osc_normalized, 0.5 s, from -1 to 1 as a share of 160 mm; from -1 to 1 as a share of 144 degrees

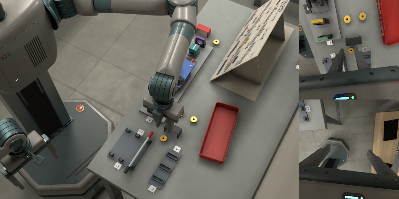R 436 -222 1024, 0 0 -100, 0 -100 0, 128. L 603 192 953, 0 0 -100, 98 21 0, 35. Base. Camera 1054 -260 2198, -39 34 -86, 72 69 -5

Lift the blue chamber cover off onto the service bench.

[-0.001, 0.005, 0.001, 0.000, 0.000, 0.000, -1.00, -0.348, 0.591, 0.042, 0.000, -0.003, -0.001, 0.53, 0.000, 0.000, 0.000]
